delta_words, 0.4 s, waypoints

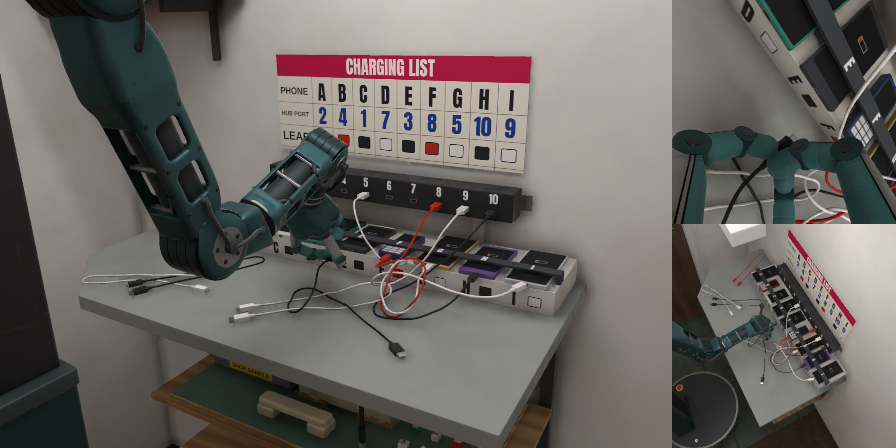R -16 428 1057, 34 86 39, 94 -27 -22, 7, tips 0 -15 136, -5 -3 127, -13 8 137. Base. Camera 491, -1 33 95, 100 3 0

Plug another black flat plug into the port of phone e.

R right 13 down 11 away 39 ccw 8 close 7t500510493i502501502m513493490
